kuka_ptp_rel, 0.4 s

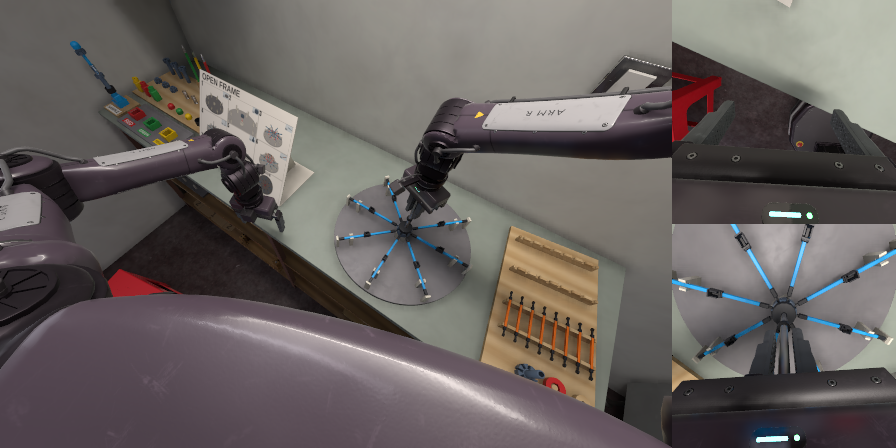R joints 105 11 -132 82 -53 20 -153, 534 -82 920, 0 0 -100, 71 71 0, 18. L joints 58 62 -81 94 -70 -16 118, 436 333 828, 0 0 -100, 0 -100 0, 110. Torso joints 789. Base. Camera 122 19 1484, 49 13 -86, 26 -96 0

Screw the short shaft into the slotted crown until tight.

R: PTP_REL {A1 4.61, A2 -4.16, A3 -8.46, A4 1.64, A5 9.17, A6 4.49, A7 -16.02}
R: GRIP(0.2)
L: PTP_REL {A1 -0.02, A2 -0.08, A3 -0.02, A4 -0.06, A5 0.03, A6 -0.04, A7 0.01}
